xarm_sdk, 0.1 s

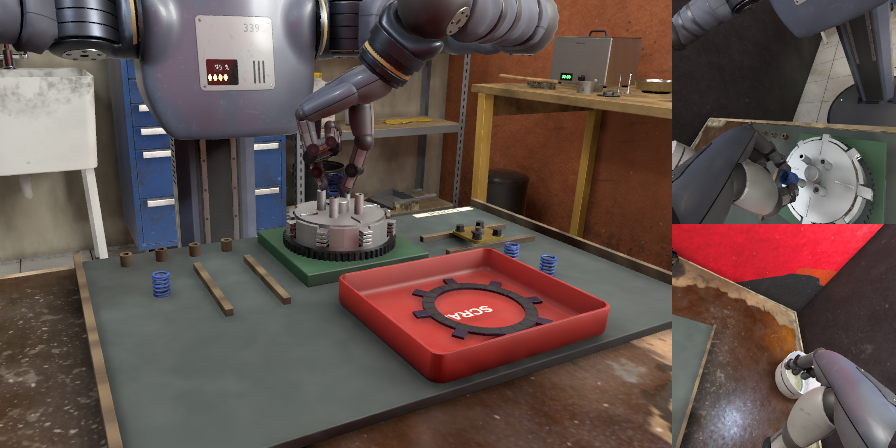R 461 -346 297, 0 0 -100, 92 -39 0, 96, tips 15 -12 123, 21 106 124, 4 106 125, -13 107 122, -28 104 102. L 466 23 108, 0 -2 -100, 66 75 -1, 5, tips 15 -31 124, 16 -59 125, 7 -45 63, -10 -42 56, -22 -41 51. Camera 1061 -232 268, -87 38 -31, 40 92 2
right.set_servo_cartesian([461.2, -345.6, 296.8, 179.9, 0.0, 67.3])
right.set_gripper_position(850)
right.move_thumb(15.0, -12.0, 123.1)
right.move_index(21.1, 105.6, 124.2)
right.move_middle(4.0, 106.3, 125.3)
right.move_ring(-12.5, 106.7, 121.6)
right.move_little(-28.1, 104.4, 102.2)
left.set_servo_cartesian([465.7, 23.3, 108.3, -179.5, 0.8, 138.6])
left.set_gripper_position(48)
left.move_thumb(15.0, -31.5, 124.4)
left.move_index(15.8, -59.3, 125.4)
left.move_middle(6.8, -44.6, 63.4)
left.move_ring(-10.4, -41.8, 56.2)
left.move_little(-21.6, -41.2, 51.2)

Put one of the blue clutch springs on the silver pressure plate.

right.set_servo_cartesian([461.1, -345.8, 296.7, 179.9, 0.0, 67.3])
left.set_servo_cartesian([465.9, 23.3, 105.6, -179.5, 0.7, 138.6])
left.set_gripper_position(0)
left.move_thumb(15.8, -39.6, 121.9)
left.move_index(17.6, -50.7, 123.5)
left.move_middle(6.8, -44.6, 63.3)
left.move_ring(-10.1, -41.7, 56.5)
left.move_little(-21.2, -41.1, 51.2)
